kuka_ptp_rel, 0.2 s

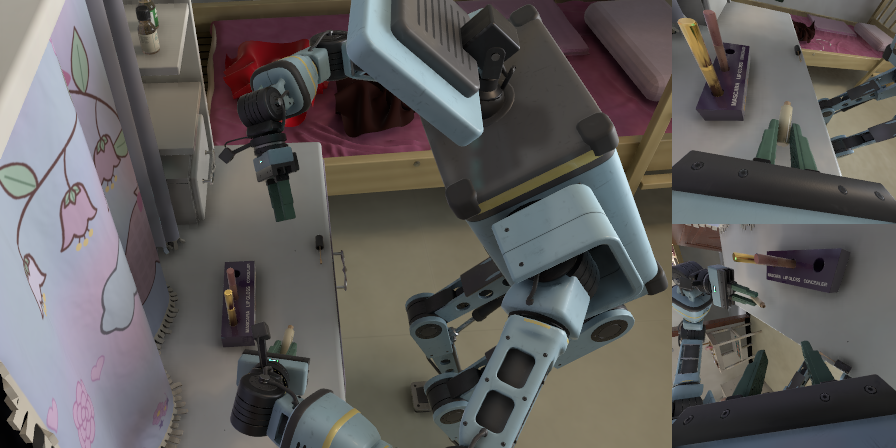R joints 97 47 -66 113 -73 65 38, 451 -74 895, -13 72 -68, 28 -63 -72, 48. L joints 87 53 -67 95 -56 69 -80, 473 166 802, -23 -79 -57, -96 28 0, 17. Torso joints 341. Base. Camera 483 800 1805, -10 -67 -73, -99 13 2

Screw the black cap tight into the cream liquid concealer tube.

R: PTP_REL {A1 -8.03, A2 7.58, A3 4.49, A4 6.69, A5 0.62, A6 -5.61, A7 -22.34}
R: GRIP(50.5)
L: GRIP(0.0)
